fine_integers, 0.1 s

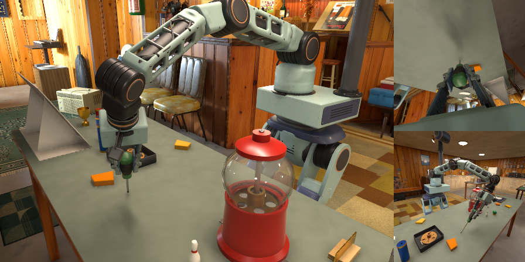R 652 13 139, -14 -49 -86, 96 -29 1, 31. Base. Camera 864 666 486, -51 -78 -36, -84 55 0
65153,1313,13855,22155,16403,-6013,3056,0,0,0

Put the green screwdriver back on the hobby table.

65629,3119,11969,22960,17081,-4665,6,-12,3,1
